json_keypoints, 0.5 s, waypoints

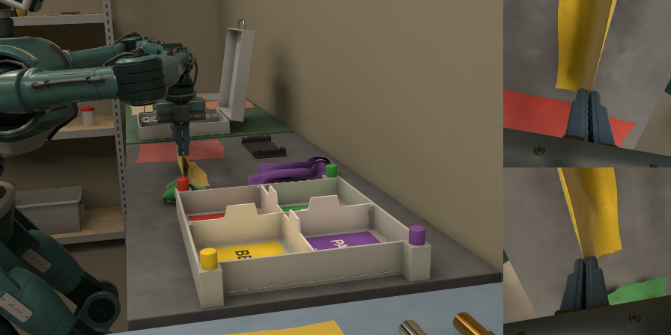R 406 -92 87, 1 1 -100, 100 1 1, 2. L 405 95 88, -1 1 -100, -100 -1 1, 2. Base. Camera 308 -1485 401, 18 95 -25, 98 -19 -4
{"right": {"points": [405.5, -94.0, 206.6, 395.3, -92.4, 86.5, 417.3, -92.2, 86.7]}, "left": {"points": [405.4, 94.6, 207.6, 393.8, 95.3, 87.6, 415.8, 95.4, 87.5]}, "base": [0.0, 0.0, 0.000]}

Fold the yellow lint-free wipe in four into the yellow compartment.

{"right": {"points": [373.4, -94.4, 176.8, 361.9, -92.8, 56.8, 385.8, -92.7, 56.9]}, "left": {"points": [372.3, 95.3, 177.8, 359.3, 96.0, 57.9, 383.6, 96.2, 57.7]}, "base": [0.0, -0.2, 0.000]}
